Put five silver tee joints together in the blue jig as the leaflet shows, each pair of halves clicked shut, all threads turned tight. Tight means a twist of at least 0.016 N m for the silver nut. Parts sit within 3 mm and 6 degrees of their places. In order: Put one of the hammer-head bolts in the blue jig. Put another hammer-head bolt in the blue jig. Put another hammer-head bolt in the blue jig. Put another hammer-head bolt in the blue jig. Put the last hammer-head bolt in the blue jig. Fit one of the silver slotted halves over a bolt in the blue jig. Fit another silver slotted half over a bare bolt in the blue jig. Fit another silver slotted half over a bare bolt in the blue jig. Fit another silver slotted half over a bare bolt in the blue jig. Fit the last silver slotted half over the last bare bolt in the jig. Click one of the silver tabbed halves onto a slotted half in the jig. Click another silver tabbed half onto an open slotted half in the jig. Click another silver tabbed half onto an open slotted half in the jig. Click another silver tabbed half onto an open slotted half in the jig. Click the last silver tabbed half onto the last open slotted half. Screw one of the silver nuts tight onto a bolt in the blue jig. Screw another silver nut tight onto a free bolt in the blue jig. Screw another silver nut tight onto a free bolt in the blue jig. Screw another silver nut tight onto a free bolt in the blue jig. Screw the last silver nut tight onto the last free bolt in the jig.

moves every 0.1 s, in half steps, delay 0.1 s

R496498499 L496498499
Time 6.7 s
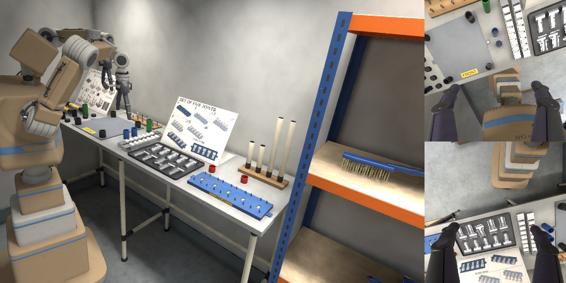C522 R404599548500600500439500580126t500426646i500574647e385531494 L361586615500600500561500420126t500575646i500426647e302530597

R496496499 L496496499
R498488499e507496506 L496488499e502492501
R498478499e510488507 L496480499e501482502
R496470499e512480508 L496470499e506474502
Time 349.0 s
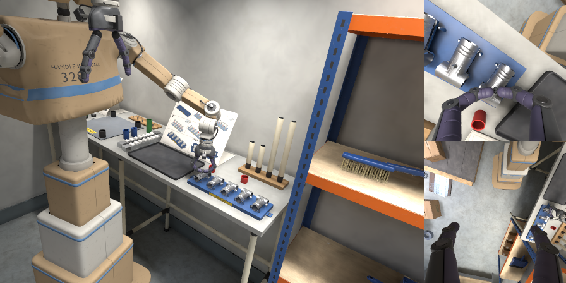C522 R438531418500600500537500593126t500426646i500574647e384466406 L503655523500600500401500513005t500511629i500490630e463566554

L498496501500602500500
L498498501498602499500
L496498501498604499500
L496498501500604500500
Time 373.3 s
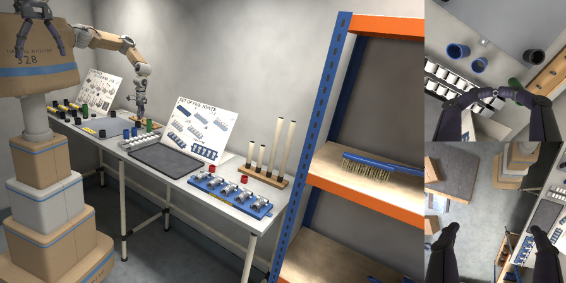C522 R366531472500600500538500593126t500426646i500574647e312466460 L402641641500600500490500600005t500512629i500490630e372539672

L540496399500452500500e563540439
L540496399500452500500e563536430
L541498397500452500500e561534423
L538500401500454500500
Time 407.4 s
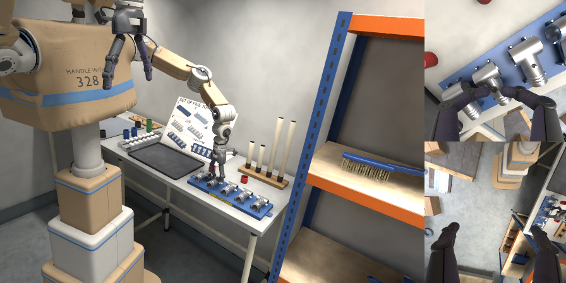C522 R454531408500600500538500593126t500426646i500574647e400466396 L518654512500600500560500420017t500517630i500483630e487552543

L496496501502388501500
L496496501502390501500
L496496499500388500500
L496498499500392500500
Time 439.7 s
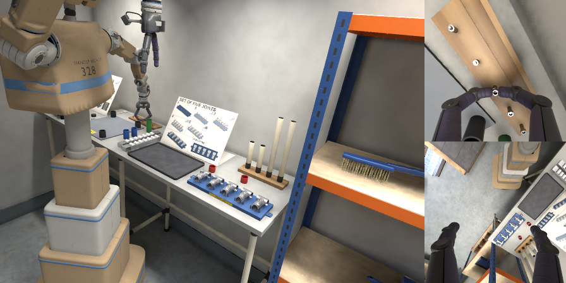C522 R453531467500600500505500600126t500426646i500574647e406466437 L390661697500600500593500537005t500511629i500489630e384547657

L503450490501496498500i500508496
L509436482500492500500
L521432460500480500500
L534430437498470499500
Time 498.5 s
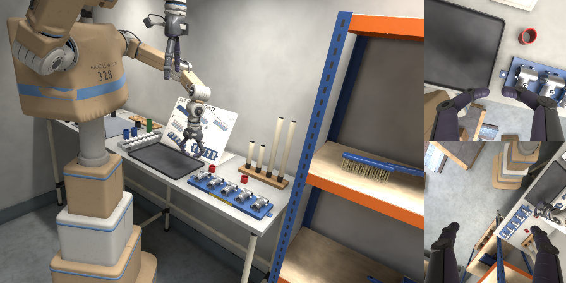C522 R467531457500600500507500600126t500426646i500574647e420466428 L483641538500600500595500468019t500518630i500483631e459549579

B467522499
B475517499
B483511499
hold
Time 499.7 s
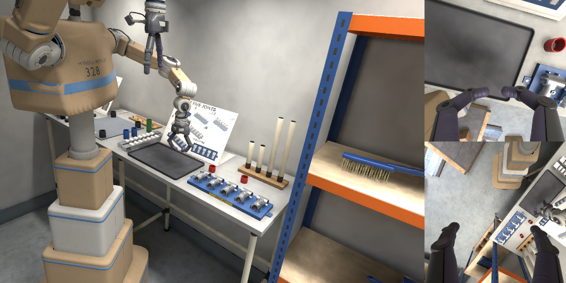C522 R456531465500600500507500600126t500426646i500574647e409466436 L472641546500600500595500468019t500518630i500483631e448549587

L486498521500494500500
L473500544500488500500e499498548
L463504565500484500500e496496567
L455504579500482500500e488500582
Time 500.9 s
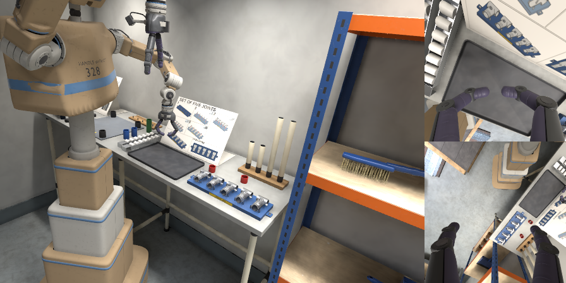C522 R456531465500600500507500600126t500426646i500574647e409466436 L446641595501600500600499491019t500518630i500483631e428546638

L447486595499496502500
L449486594
L449486596502496501500
L449486594500494500500
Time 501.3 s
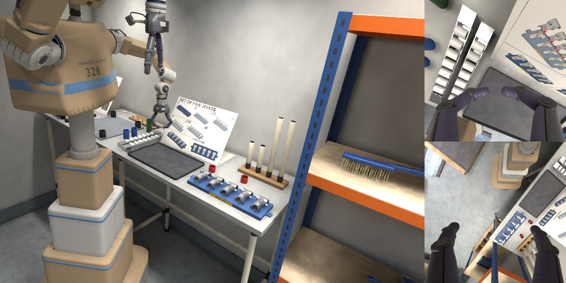C522 R456531465500600500507500600126t500426646i500574647e409466436 L435638616500600500600500494019t500518630i500483631e409539653

L448486598500492500500
L448488598500490500500
L450492598500488500500
L450496596500486500500
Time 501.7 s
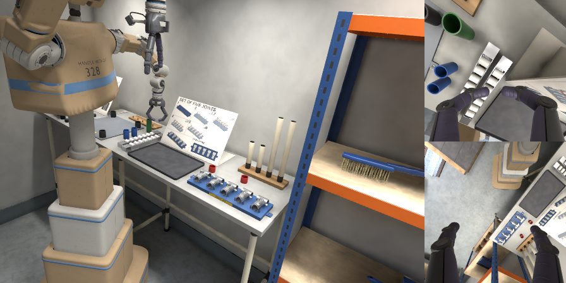C522 R456531465500600500507500600126t500426646i500574647e409466436 L424637638500600500600500501019t500518630i500483631e390531660

L453498595500482500500
L452500597500480500500
L452502597502480501500
L452506597502478501500
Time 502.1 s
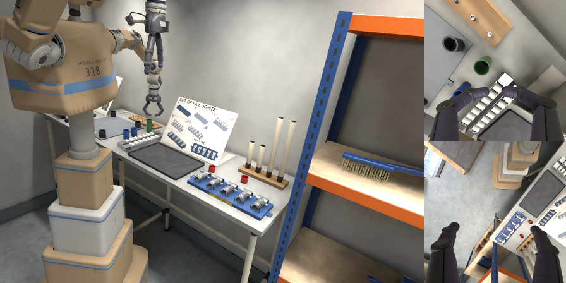C522 R456531465500600500507500600126t500426646i500574647e409466436 L415637659500600500599500515019t500518630i500483631e379525661

L452514597500478500500
L453522593501478498500
L459536580502480499500
L466548569502482499500
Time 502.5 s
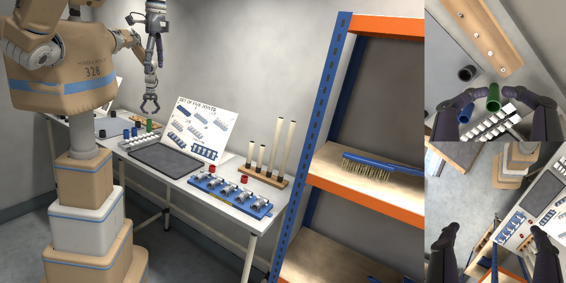C522 R456531465500600500507500600126t500426646i500574647e409466436 L405643679500600499595500531019t500518630i500483631e380526661

L477550546502488501500
L485548525502492501500
L493536509
L496524501
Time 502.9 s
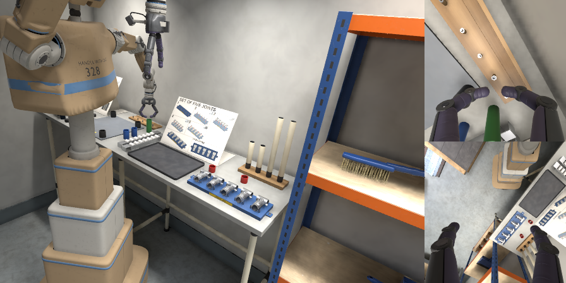C522 R457531465500600500507500600126t500426646i500574647e409466436 L402654687499600499593501537019t500518630i500483631e388535660

hold
L497500497
hold
hold
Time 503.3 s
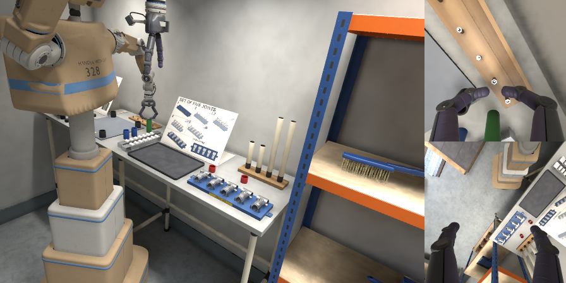C522 R456531465500600500507500600126t500426646i500574647e409466436 L402655687500600500593500537019t500518630i500483631e388536659

hold
hold
L499496496
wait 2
L499498498
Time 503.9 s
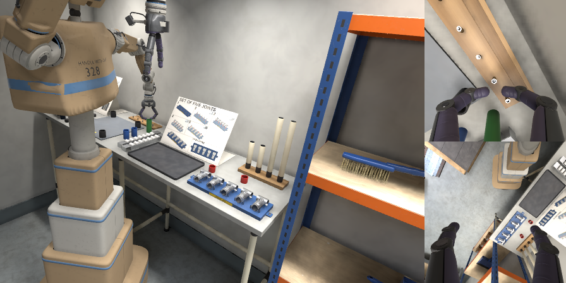C522 R456531465500600500507500600126t500426646i500574647e409466436 L402655687500600500593500537019t500518630i500483631e388536659

hold
hold
L495506503
L492518506501502498500
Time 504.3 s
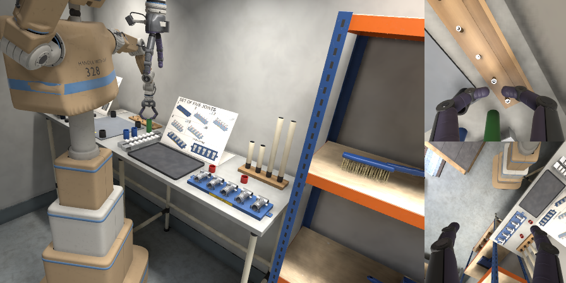C522 R456531465500600500507500600126t500426646i500574647e409466436 L402656687500600500593500537019t500518630i500483631e389537659

L493526504
L496526501
L496518499
L499510498
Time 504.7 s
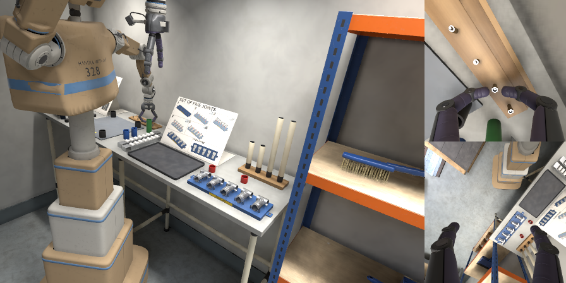C522 R456531465500600500507500600126t500426646i500574647e409466436 L401662688500600500593500536019t500518630i500483631e392543658

L499504498
hold
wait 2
L496494499t500494501i500505500
hold
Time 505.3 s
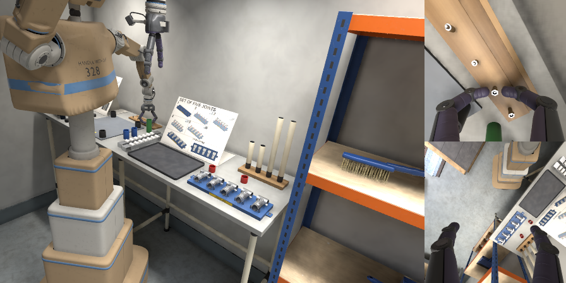C522 R456531465500600500507500600126t500426646i500574647e409466436 L401663688500600500593500536018t500518630i500483631e392544657

Lt500495500i500505500
Lt500496500i500505500
L497494497i500505500
L497492497t500501499i500502499
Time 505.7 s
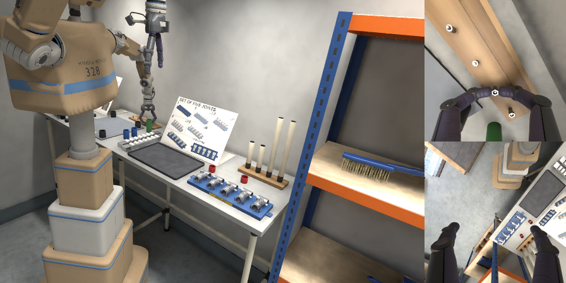C522 R456531465500600500507500600126t500426646i500574647e409466436 L401663688500600500593500536007t500512631i500488631e392543658

Lt500499497i500505496
Lt500497496i500508494
Li500507496
Lt500495498
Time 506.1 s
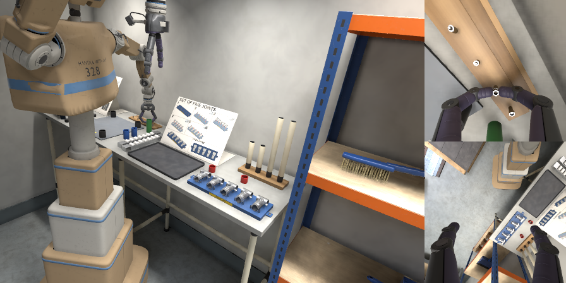C522 R456531465500600500507500600126t500426646i500574647e409466436 L401662688500600500593500536006t500512629i500490629e391543658

L499494498
L499482498
L499468498i500507497
L502452492500498500500
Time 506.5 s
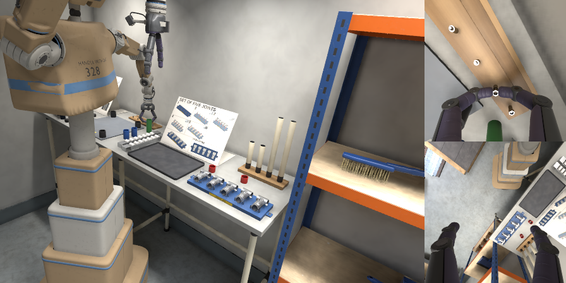C522 R456531465500600500507500600126t500426646i500574647e409466436 L401660688500600500593499536005t500512629i500490630e390539659

L506438485499494502500
L514428464499486502500
L526426445498476499500
L536438429498468499500
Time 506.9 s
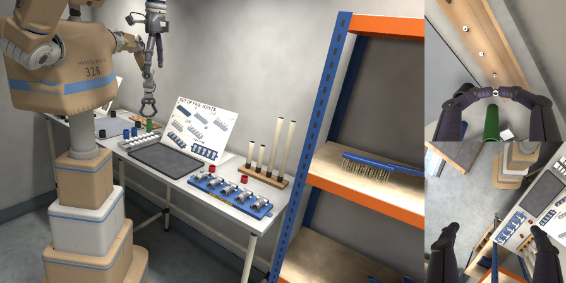C522 R456531465500600500507500600126t500426646i500574647e409466436 L403647683500600501590499543005t500512629i500490630e381527661

L541452418499460502500
L543464412499456502500
L548474408498452499500
L547482407498448499500
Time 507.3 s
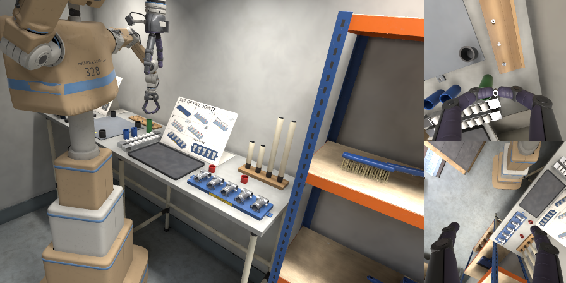C522 R456531465500600500507500600126t500426646i500574647e409466436 L413638665500600501573499568005t500512629i500490630e379524661

L545486407499444502500
L548490403499440502500
L547496405500438500500
L548500408500438500500
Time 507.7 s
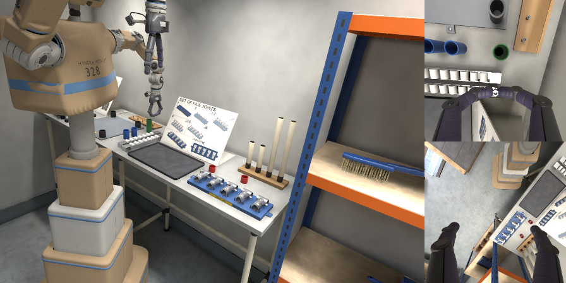C522 R456531465500600500507500600126t500426646i500574647e409466436 L423636645500600501538499592005t500512629i500490630e388529660

L548502408500440500500
L547504407500444500500
L547506405498446499500
L548506408498450499500e586536458
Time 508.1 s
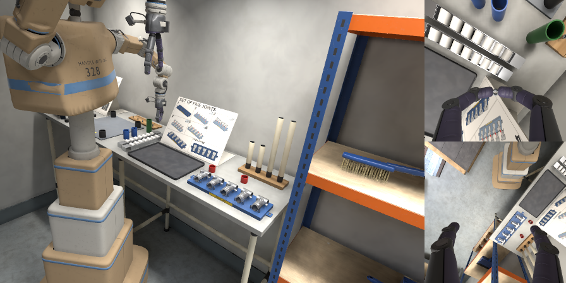C522 R457531465500600500507500600126t500426646i500574647e409466436 L434637625500600500496500600005t500512629i500490630e404538655

L550506408500452500500e591532448
L548506410500456500500
L548506408500456500500
L548506410501456498500
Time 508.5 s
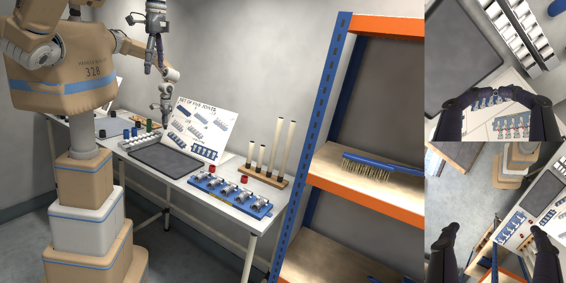C522 R457531465500600500507500600126t500426646i500574647e409466436 L445639606500600500462500593005t500512629i500490630e422545643

L549504406501456498500
L547502407500458500500e571510418
L545502407500458500500e568498413
L544500408501456498500e559498408
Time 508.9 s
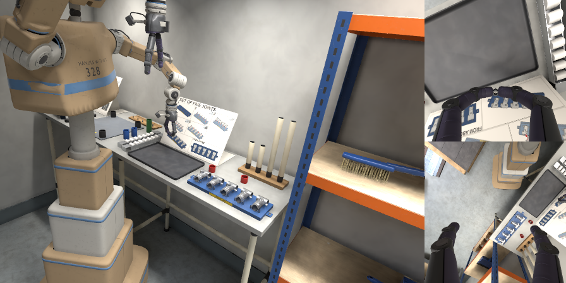C522 R456531465500600500507500600126t500426646i500574647e409466436 L456641585499600500434500575005t500512629i500490630e437548626

L543500406501454498500e549502406
L541498405500452500500e542500402
L539496405501452498500e534498399
L538494409501452498500e525500401
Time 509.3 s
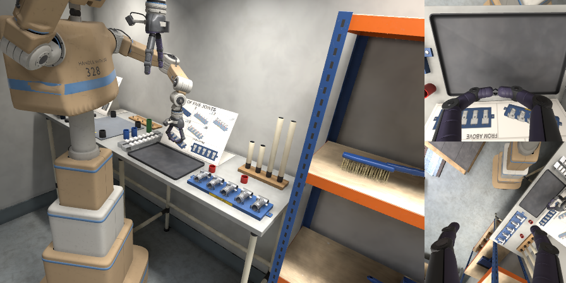C522 R456531465500600500507500600126t500426646i500574647e409466436 L466641565499600500412499548005t500512629i500490630e446548605

L534494416501452498500e517502403
L526492428501458498500
L519492445499468498500
L511494461499478498500
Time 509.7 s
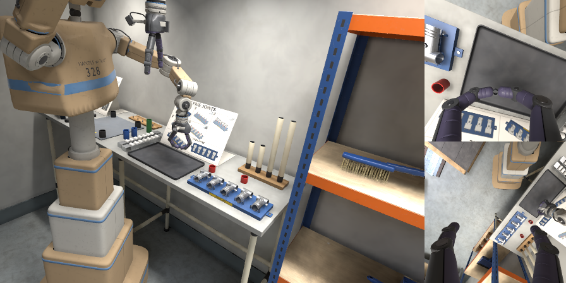C522 R456531465500600500507500600126t500426646i500574647e409466436 L473640548499600500401499517005t500512629i500490630e448548587

L504496476501486498500
hold
L498496499
L498496501498500499500
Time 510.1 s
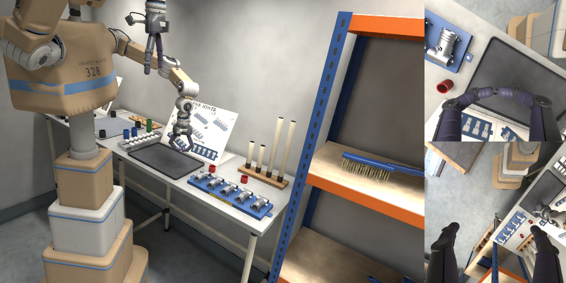C522 R456531465500600500507500600126t500426646i500574647e409466436 L475640543500600501400500508005t500512629i500490630e448548583

hold
Lt500496499i500508496
B502499500
B506496500
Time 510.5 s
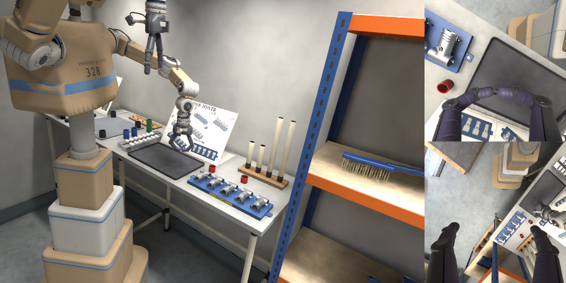C522 R456531465500600500507500600126t500426646i500574647e409466436 L475640543500600500400500508005t500512630i500490630e449549584

B511493500
B516490500
B521487500
B525484500
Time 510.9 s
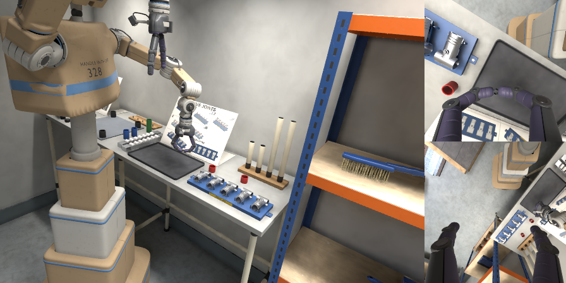C522 R462531461500600500507500600126t500426646i500574647e416466431 L480640540500600500400500508005t500512630i500490630e455549579

B529482500
B532480500
B535478500
L498498499 B537477500
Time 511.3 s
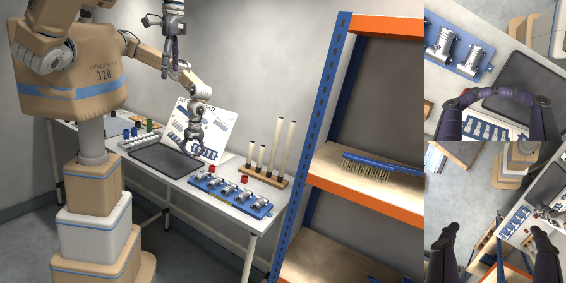C522 R474531452500600500507500600126t500426646i500574647e428466422 L492640531500600500400500508005t500512630i500490630e468549570

B540475499
B540474499
B542473500
B542473500
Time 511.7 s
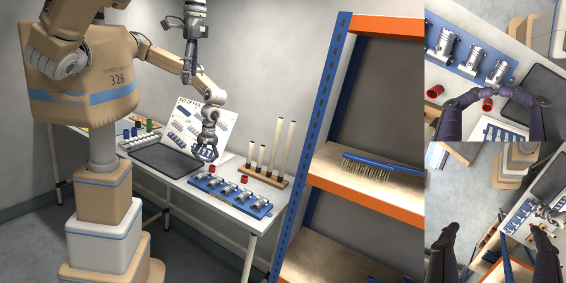C522 R490531440500600500507500600126t500426646i500574647e445466409 L509640518500600500400500508005t500512630i500490630e484549557

B543473500
B542474500
B540475500
B539476500
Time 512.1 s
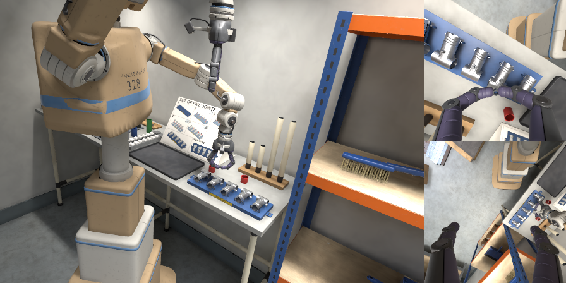C522 R508531427500600500507500600126t500426646i500574647e462466397 L526640506500600500400500508005t500512630i500490630e501549545

B536477500
B533479499
Lt500495497i500506497 B529481499
B526484500
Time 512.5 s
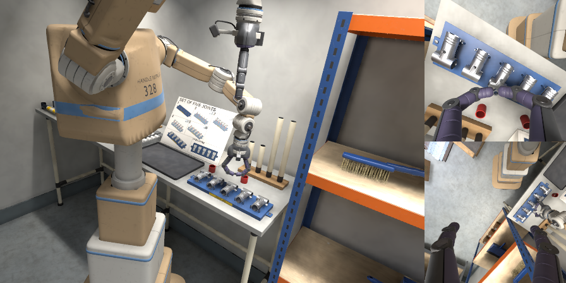C522 R522531416500600500507500600126t500426646i500574647e475466386 L540640495500600500400500508005t500512630i500490630e515549535

B522487500
B517489500
B512492500
B507495500
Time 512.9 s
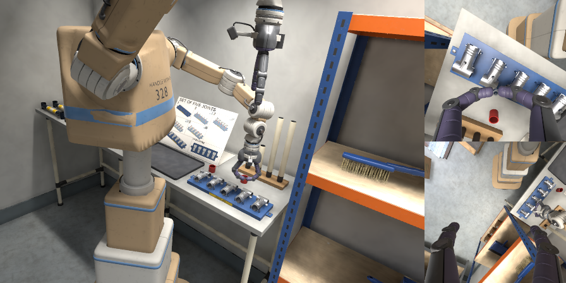C522 R530531410500600500507500600126t500426646i500574647e483466381 L549640489500600500400500508005t500512630i500490630e523549530

hold
hold
hold
hold
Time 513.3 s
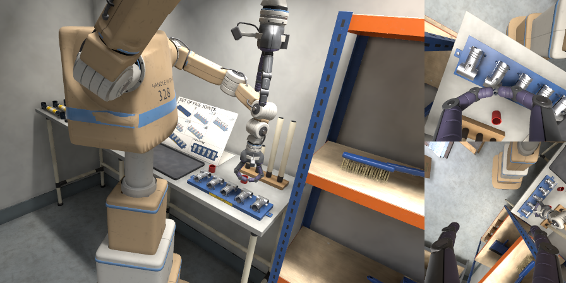C522 R531531409500600500507500600126t500426646i500574647e483466381 L549640488500600500400500508005t500512630i500490630e523549529

hold
hold
hold
hold
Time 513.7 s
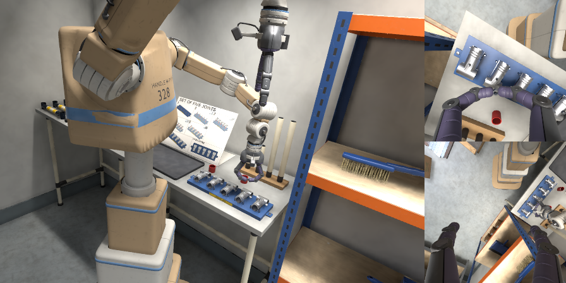C522 R531531409500600500507500600126t500426646i500574647e483466381 L550640488500600500400500508005t500512630i500490630e523549529

hold
L495506505
L494516507
L493524509
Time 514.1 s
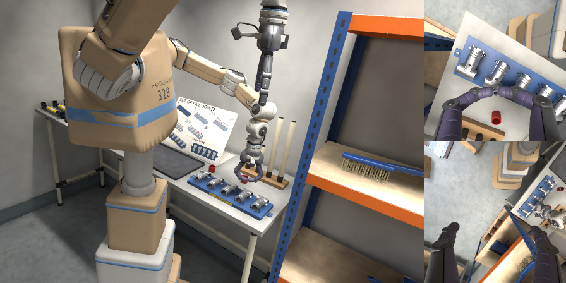C522 R531531409500600500507500600126t500426646i500574647e483466381 L549641489500600500400500508005t500512630i500490630e523550529

L494530507
L496530505
L498524501
L498514499
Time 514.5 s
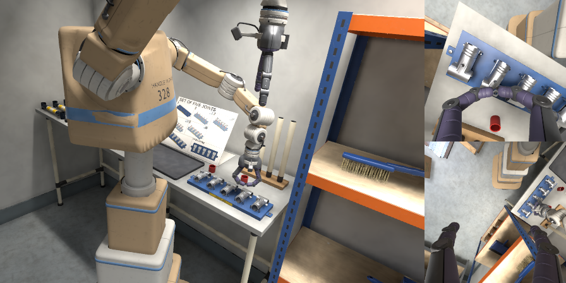C522 R531531409500600500507500600126t500426646i500574647e483466381 L549648490500600500400500508005t500512630i500490630e521553528

L496506501
L496502501
hold
hold
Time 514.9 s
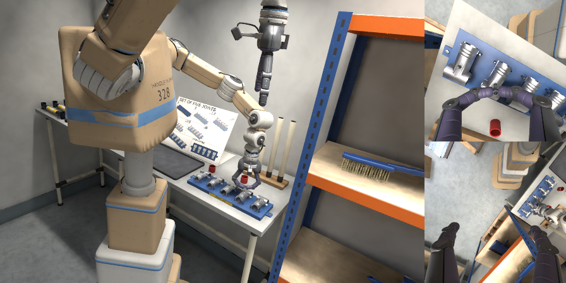C522 R531531409500600500507500600126t500426646i500574647e483466381 L549650489500600500400500509005t500512630i500490630e521554527

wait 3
L497496503
hold
hold
L496498501
hold
hold
L498500501
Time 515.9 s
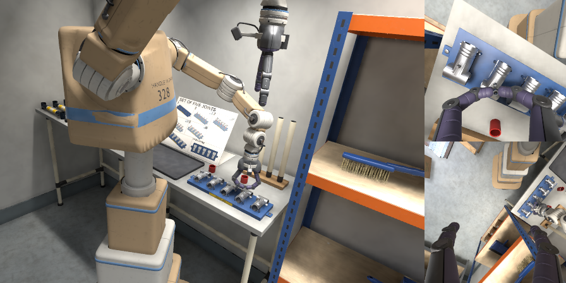C522 R531531409500600500507500600126t500426646i500574647e483466381 L549650490500600500400500508005t500512630i500490630e521554528

L498506501
L496508501
L496508501
L498506501
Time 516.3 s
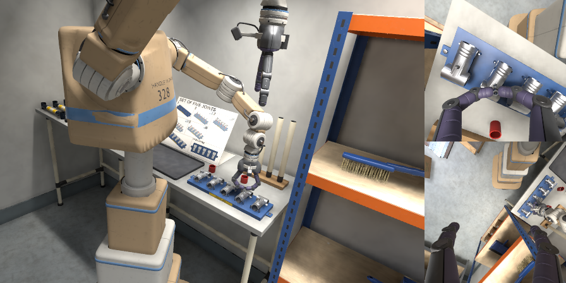C522 R531531409500600500507500600126t500426646i500574647e483466381 L549652490500600500400500509005t500512630i500490630e520555527

L498508501
L498506501
L496504501
L496502501
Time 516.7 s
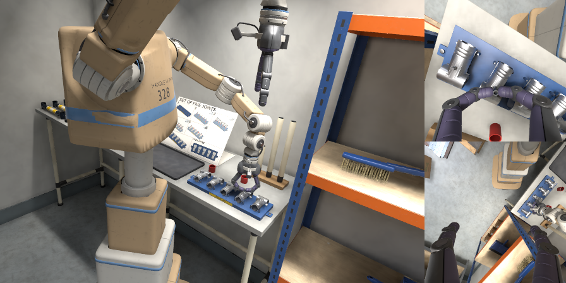C522 R531531409500600500507500600126t500426646i500574647e483466381 L549654490500600500400500509005t500512630i500490630e520556526

L498502501
L498502501
hold
L498496501
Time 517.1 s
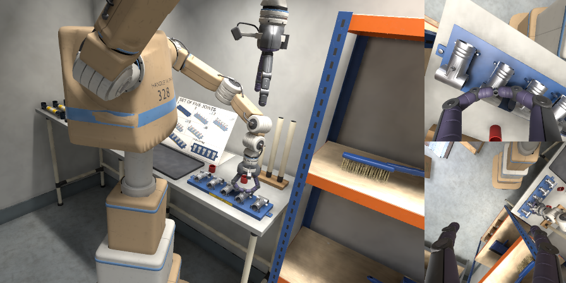C522 R531531409500600500507500600126t500426646i500574647e483466381 L549655490500600500400500508005t500512630i500490630e520557525

hold
hold
hold
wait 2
L496498501500516500500
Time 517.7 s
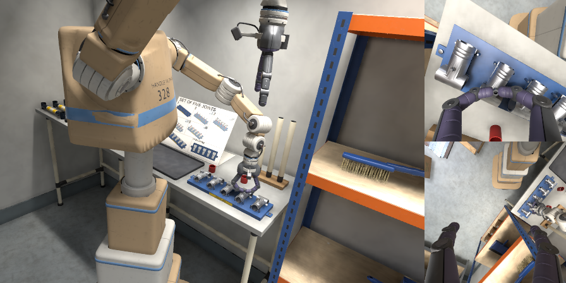C522 R531531409500600500507500600126t500426646i500574647e483466381 L549655490500600500400500508005t500512630i500490630e520557525

L496498501500536500500
L496498501500556500500
L496498501500572500500
L496498501500590500500
